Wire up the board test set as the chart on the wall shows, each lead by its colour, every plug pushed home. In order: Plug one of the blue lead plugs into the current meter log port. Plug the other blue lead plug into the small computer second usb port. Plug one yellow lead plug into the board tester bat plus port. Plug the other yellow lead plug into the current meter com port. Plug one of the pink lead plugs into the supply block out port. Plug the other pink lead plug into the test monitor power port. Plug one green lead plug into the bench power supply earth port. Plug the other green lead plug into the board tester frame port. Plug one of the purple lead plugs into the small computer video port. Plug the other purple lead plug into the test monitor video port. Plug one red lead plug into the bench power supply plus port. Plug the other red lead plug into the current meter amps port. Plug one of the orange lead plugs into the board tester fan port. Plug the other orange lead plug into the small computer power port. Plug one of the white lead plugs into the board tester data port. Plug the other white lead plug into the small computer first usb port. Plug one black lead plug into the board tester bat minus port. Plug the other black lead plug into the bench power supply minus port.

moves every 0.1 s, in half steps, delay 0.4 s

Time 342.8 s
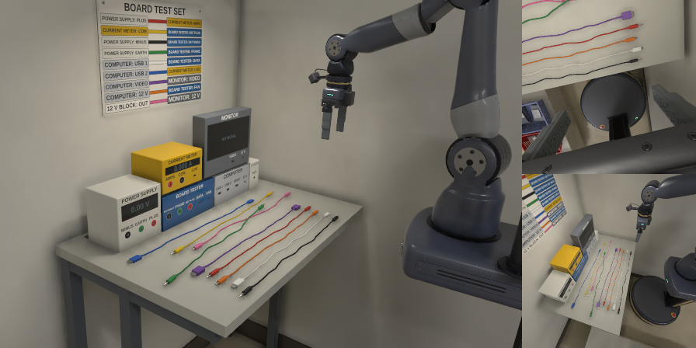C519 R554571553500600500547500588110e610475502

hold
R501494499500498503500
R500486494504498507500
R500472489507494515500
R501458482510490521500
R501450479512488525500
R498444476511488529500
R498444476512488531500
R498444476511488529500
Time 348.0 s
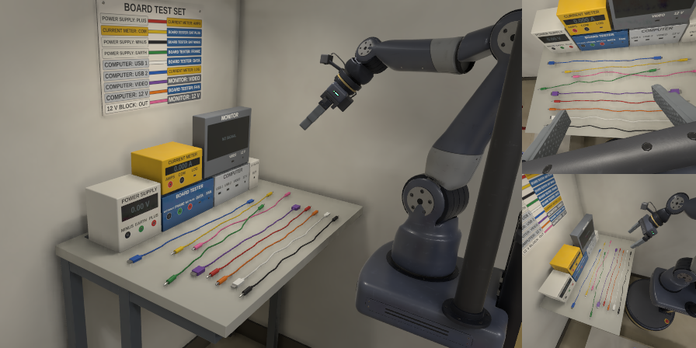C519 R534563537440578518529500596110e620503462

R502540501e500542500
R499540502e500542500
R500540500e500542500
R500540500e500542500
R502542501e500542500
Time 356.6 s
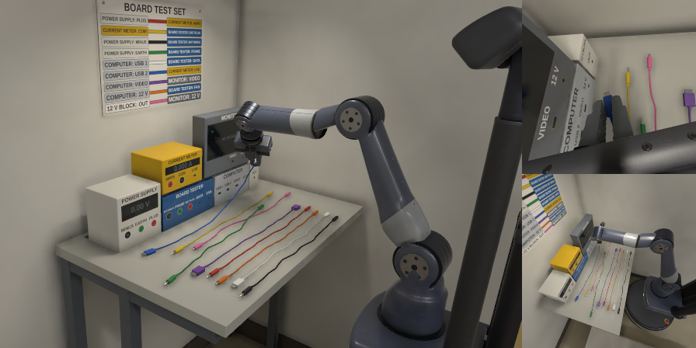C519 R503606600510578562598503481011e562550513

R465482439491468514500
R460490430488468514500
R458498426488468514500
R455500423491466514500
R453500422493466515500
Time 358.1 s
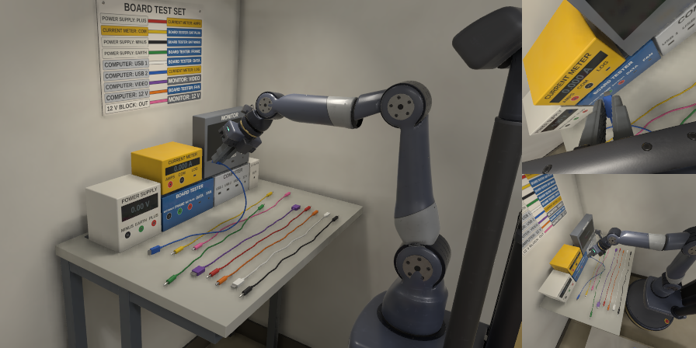C519 R472594550436574521566539564011e582538495

R493522533528494485500
R495514537531498482500
R497510541531500482500
R497506541530502483500
R499504533524502486500
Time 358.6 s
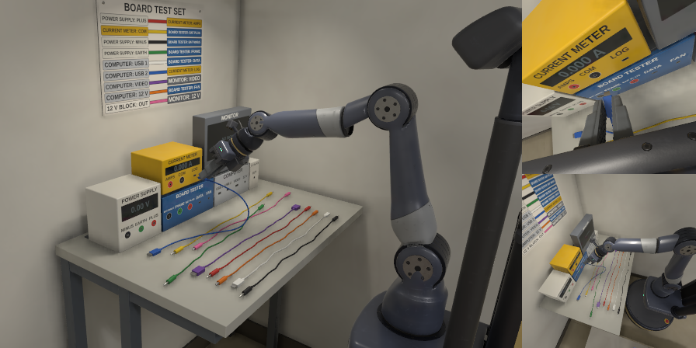C519 R465606548432571517551531580011e576540498

R499502520515500492500
hold
R500498503501500498500
hold
hold
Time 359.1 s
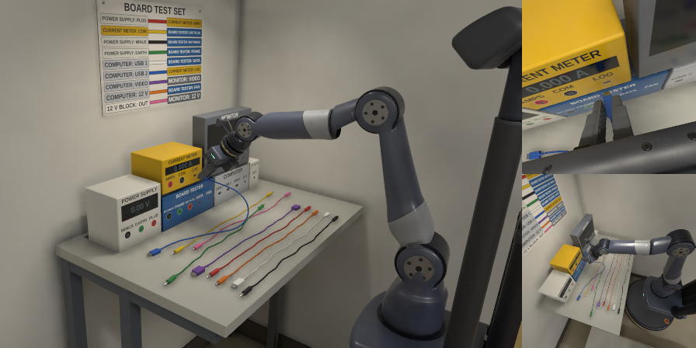C519 R463608558444574536554500584011e569543500

hold
hold
R504500501
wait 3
R495500503
R488500508500498500500
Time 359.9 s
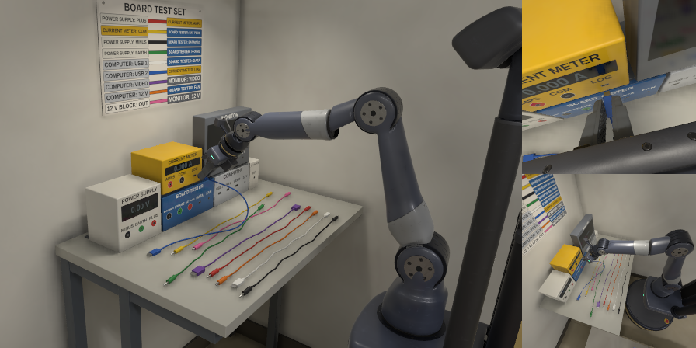C519 R463608559444575536554499584011e569543500

R483500512
R483498512
R484498510502500504500
R480498515
R481498513
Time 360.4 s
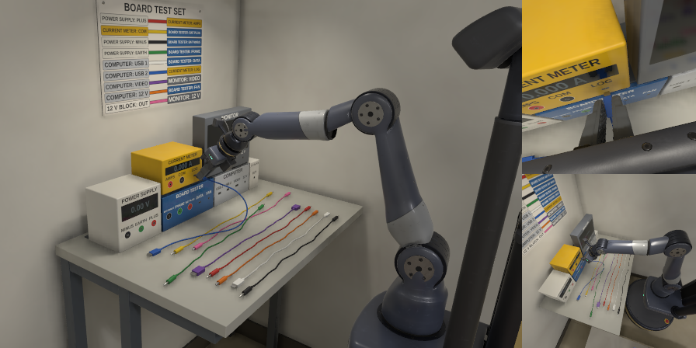C519 R461609560444575536553499585011e567544501

R487498510
R497498503503500503500
R504498498502500501500
hold
R504498498
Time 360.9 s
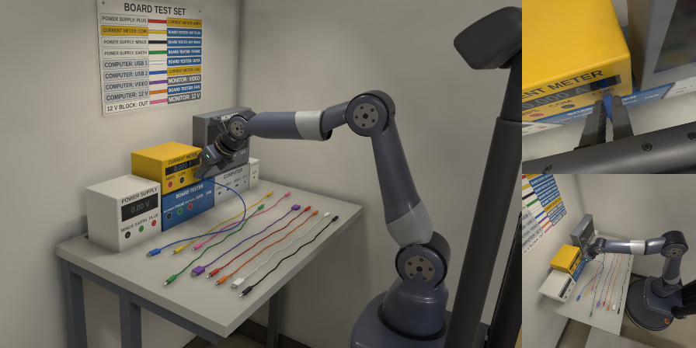C519 R460608561444575535553499585011e565545502

hold
hold
R504498498498500499510
R506498499498500499508
hold
hold
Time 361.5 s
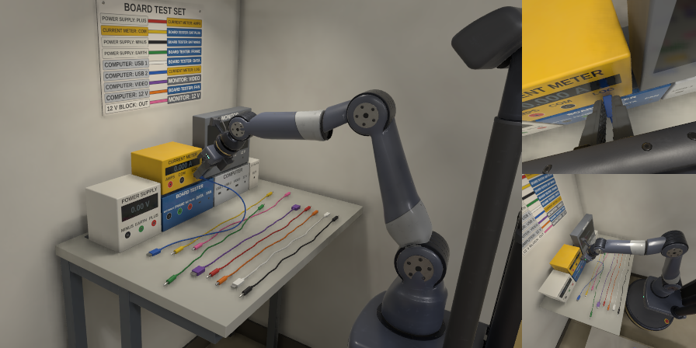C519 R460609561444575536553499585011e565545502

R507494495
R520486488
R529476475502496501500
R535466459502492501500
R524472447500482500500
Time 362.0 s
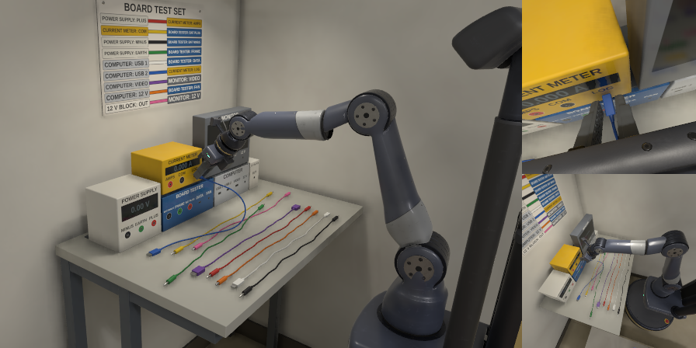C519 R461608560444575535553499585019e566544502

R501484443500472500500
R479496444500466500503
R472498443500464500500
R471498442500464500500
R472498440499462502500
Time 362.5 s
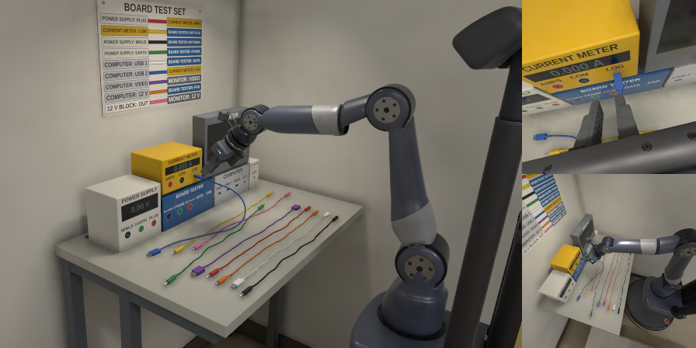C519 R466602550441575530544499590019e574540497

R473500441499462502500
R472500440500462500500
R471500442500464500500
R471498442499464502500
R472502443499462502500
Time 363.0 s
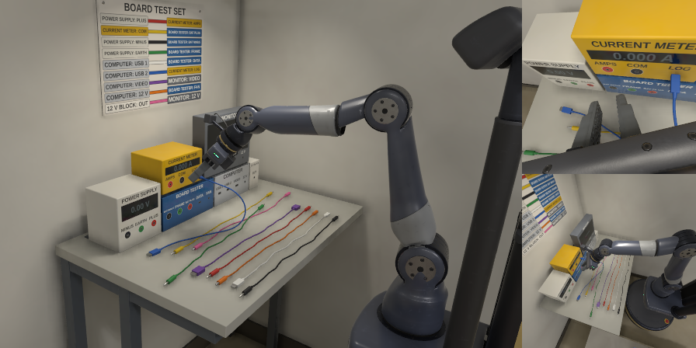C519 R458602535434575509512499599022e573541496

R475508445500462500500
R479518454500464500500
R482526459499464502500
R484536466499462502500
R486540473500464500500
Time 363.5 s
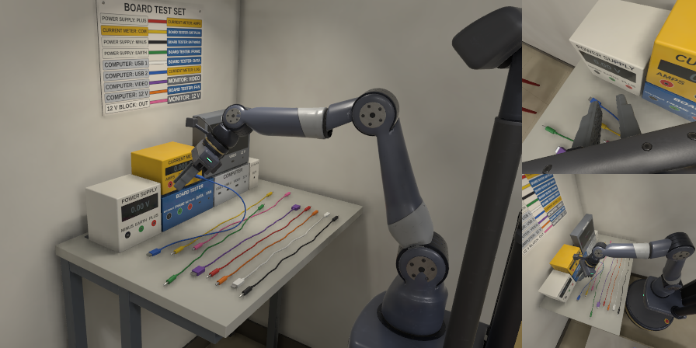C519 R449603518436575484474499596022e565544497

R490550478500464500500
R494556482500464500500
R496560486500462500500
R496558486499464502500
R495556491499468502500
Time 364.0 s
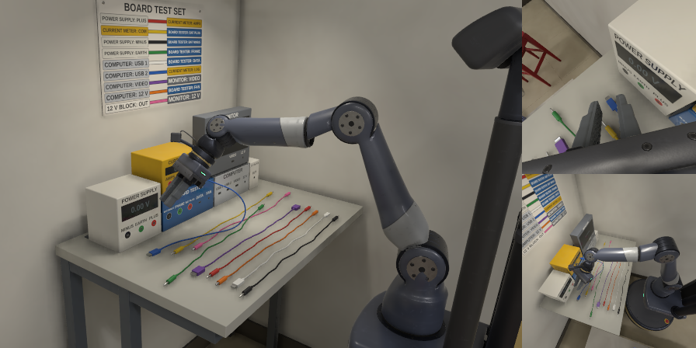C519 R445614509445575463443499582022e554551501

R494546492500476500500
R491538495500486500500
R488532498
R492522501
R497510500500500500500
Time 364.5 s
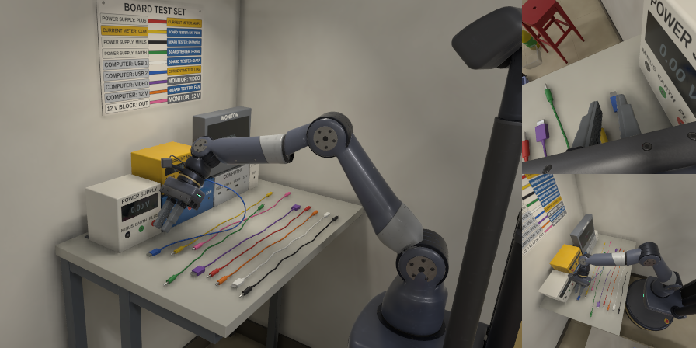C519 R443628506458574448422499562022e544560506

hold
hold
hold
hold
hold
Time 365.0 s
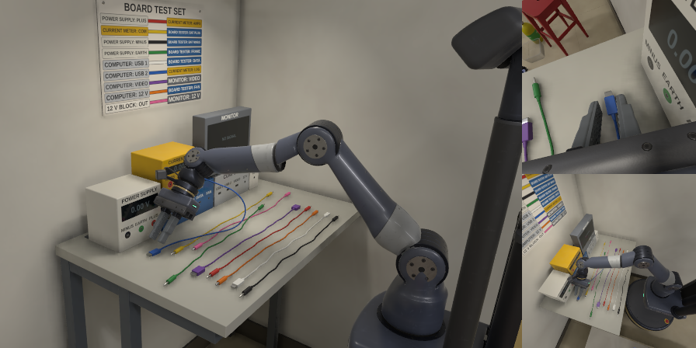C519 R440635505460574446419499558022e539565507

R502496501
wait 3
R499512494
R497526487
R498530490
R500524497
R503516500
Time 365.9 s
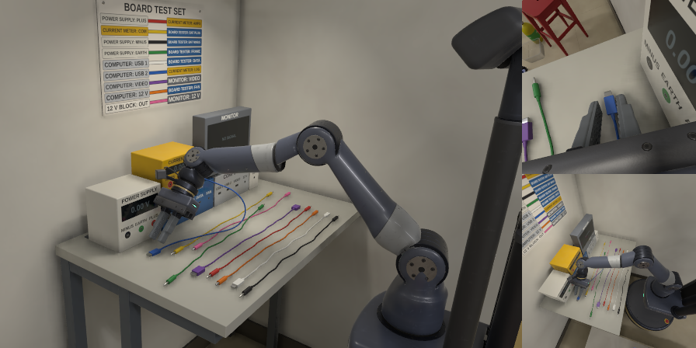C519 R440635505460574446419499559022e539566507

hold
R503498500
R503498500500500500478
hold
hold
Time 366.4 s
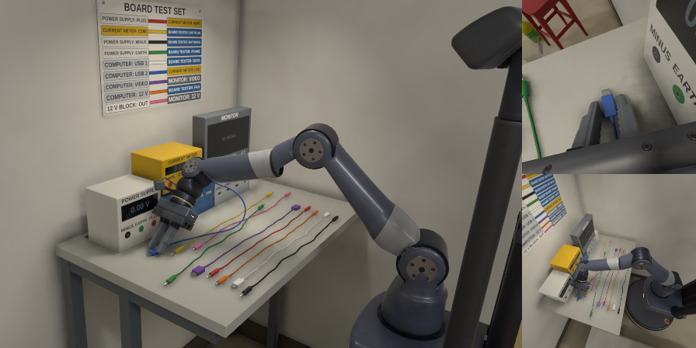C519 R440641504460574446419499559022e537568507

hold
hold
hold
R502478501
R504456501500502500500
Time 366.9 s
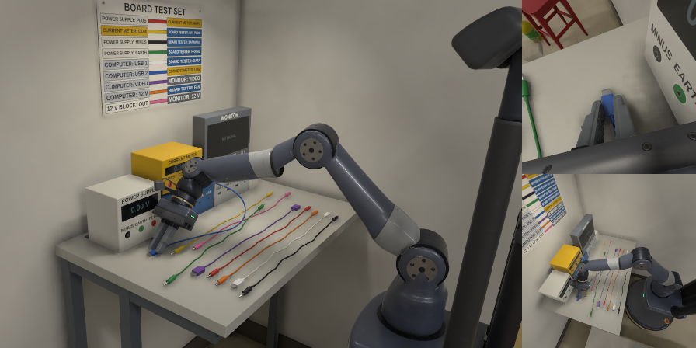C519 R440641504460574446419499559015e537568507

R513428506500514500500
R519406511500524500500
R526396516500530500500
R529396522500532500500
R537402534500534500500
R543418549500536500500
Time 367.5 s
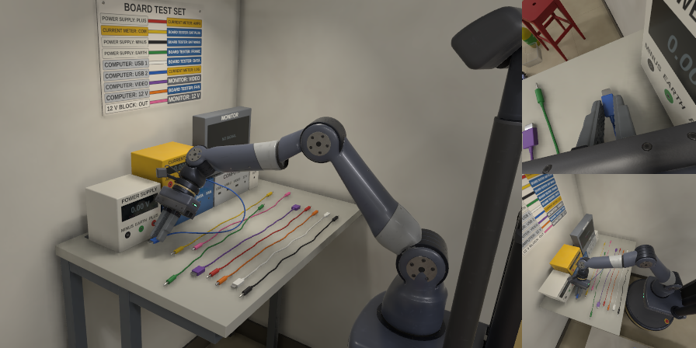C519 R442627505455574450425499566015e544560505

R549440569500538500500
R553462586500538500500
R556482596500536500500
R557494597500532500500
R556498599500532500500
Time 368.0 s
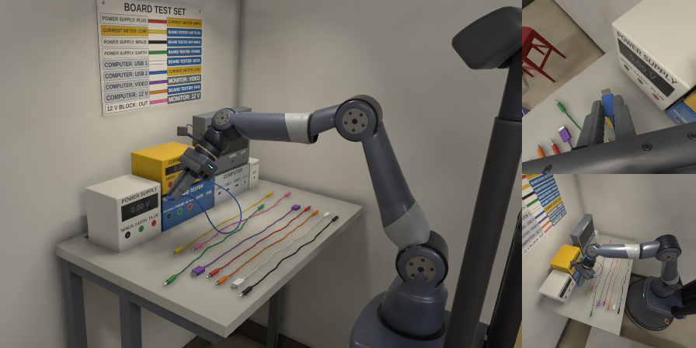C519 R452604516442574468451499587015e562546501

R557500600501534498500
R560500600501534498500
R563498597502534501500
R564498595502532501500
R564500595500532500500
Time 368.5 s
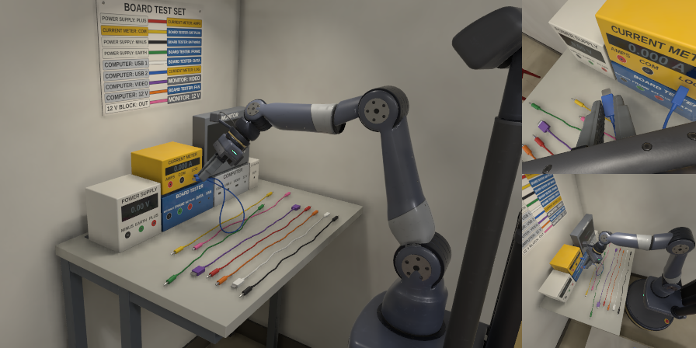C519 R466602540434574485478500597015e572542502

R564504595500536500500
R561512592501536498500
R555532585501536498500
R544556576500538500500
R528580557500538500500
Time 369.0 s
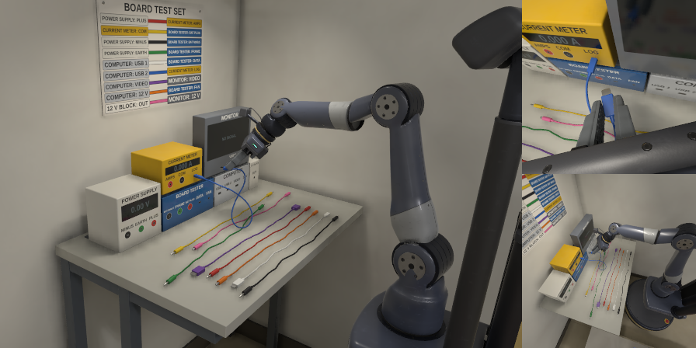C519 R483602566433574506509500600015e580540504

R515594541501534498500
R501584530500528500500
R492564525502520501500
R481546523502512501500
R473530519500504500500
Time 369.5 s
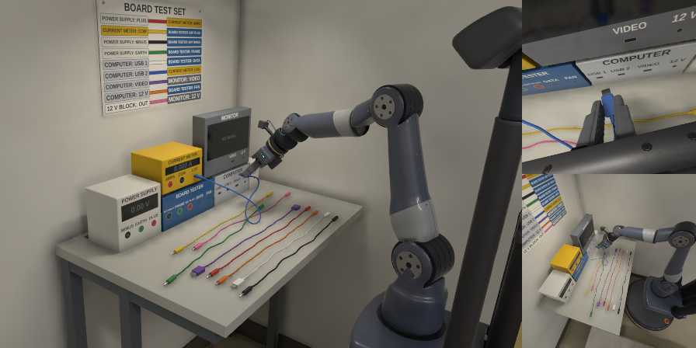C519 R495619587440574531545499589015e580542510

R472516518
R474510515
R485504508
hold
hold
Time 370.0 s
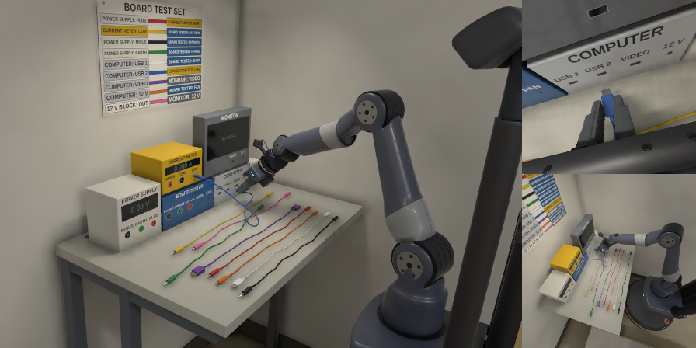C519 R489631593443574536554499584015e572547517

hold
R492500504
R482500509
R480500512502500501500
R480498512
R480498512503500503500
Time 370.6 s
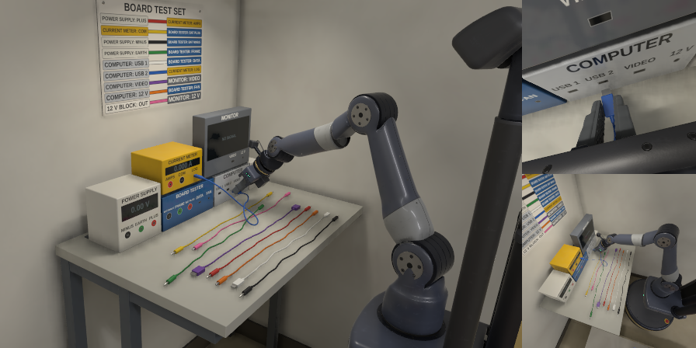C519 R487632594443574536553499585015e570548518

R478498513
hold
hold
R495498503502500504500
R503498500502500501500
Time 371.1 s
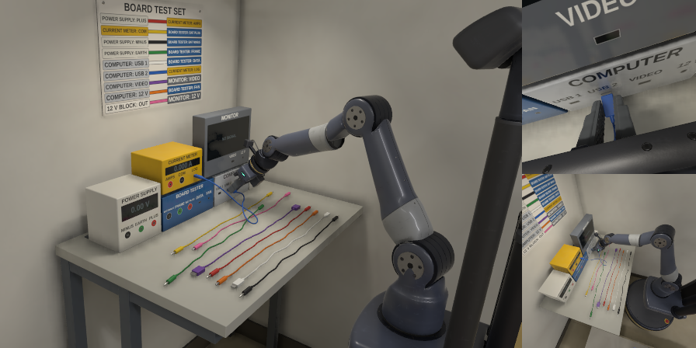C519 R483632597443574537554499584015e567551520

R504498498
hold
hold
R504498498500500500510
R504498498500500500508
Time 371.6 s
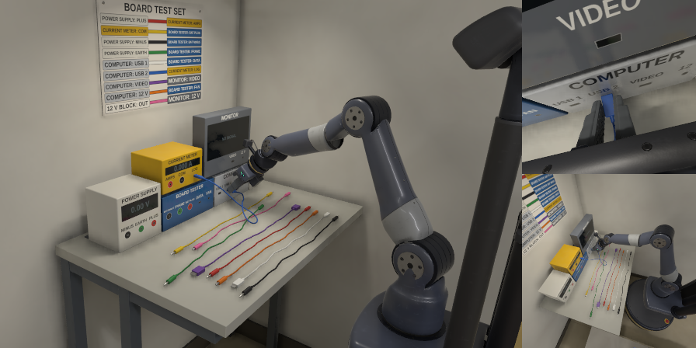C519 R483632597444574537553499585015e567550520

hold
hold
R507494495
R517486488
R536470475500498500500
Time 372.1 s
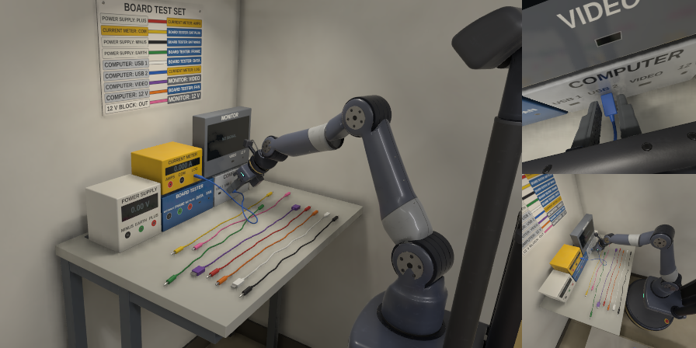C519 R483632597443574537553499584023e568550520

R555450462500494500500
R562436453500484500500
R558430449498472499500
R549428444498466499497
R541428441500462500500
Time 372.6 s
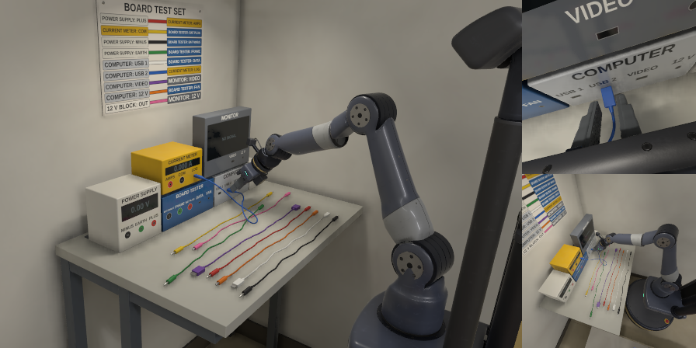C519 R487629594443574537553499585023e571547517

R527438436500462500500
R505452434498462499500
R485466430498462499500
R466478425499462502500
R452486421499462502500
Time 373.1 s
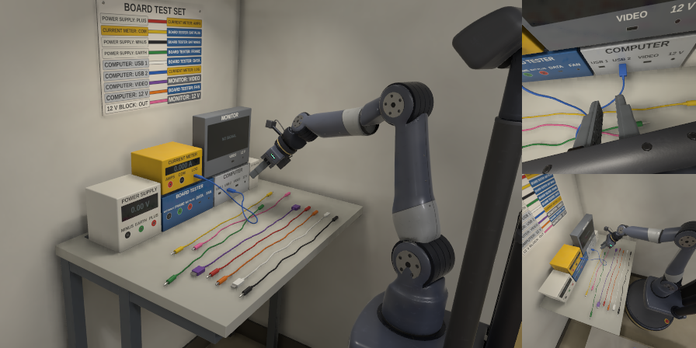C519 R501611580436574522531498595020e587539504

R440494419500462500500
R436498421500464500497
R433500421500464500500
R433500418500464500500
R433500418498464499500
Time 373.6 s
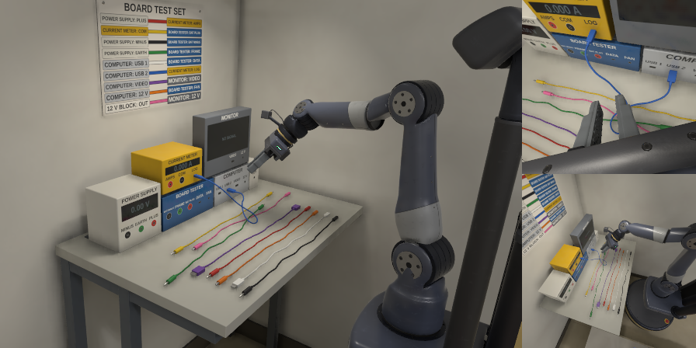C519 R496602560433574498496499600020e588537500

R431498417497462500500
R434500419499464502500
R441506424499464502500
R448516431500464500500
R455534439500464500500
